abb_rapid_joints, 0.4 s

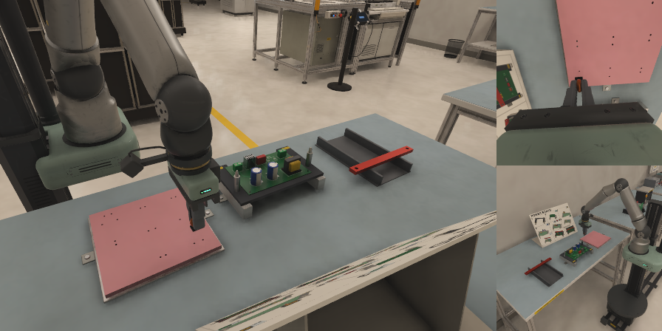R joints 79 29 2 108 -1 43 -76, 153 -476 75, 0 0 -100, -1 100 0, 9. Torso joints 519. Base. Camera 31 -851 460, 43 70 -56, 86 -51 2
MoveAbsJ [78.5,28.6,2.3,108.2,-1.3,43.1,-76.2], vmax, fine, tool0;
g_MoveTo 8.5;
Set_torso [519.1];
Set_base [0.0,0.0,0.0];

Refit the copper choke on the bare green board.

MoveAbsJ [76.6,26.8,2.4,108.7,-1.3,44.5,-74.2], vmax, fine, tool0;
g_MoveTo 0.0;
Set_base [0.2,0.0,0.0];
